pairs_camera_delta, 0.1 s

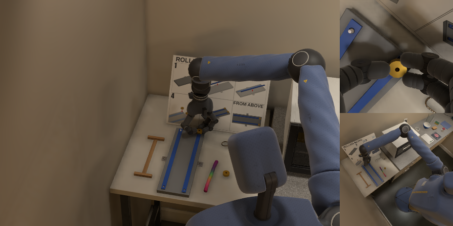R 122 77 2275, -1 77 64, 91 -25 32, 14, tips 0 -20 157, 15 14 160, -15 19 160. Base. Camera 1527, 0 -78 -63

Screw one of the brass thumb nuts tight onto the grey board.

position x=+0 y=+1 z=+0 rotation rx=-0.1 ry=+18.6 rz=+15.2 grip=-14 thumb thumb_x=+0 thumb_y=+5 thumb_z=-2 index index_x=+0 index_y=-6 index_z=-4 middle middle_x=+0 middle_y=-8 middle_z=-4 | base forward=+0 left=+0 turn_left=+0.0
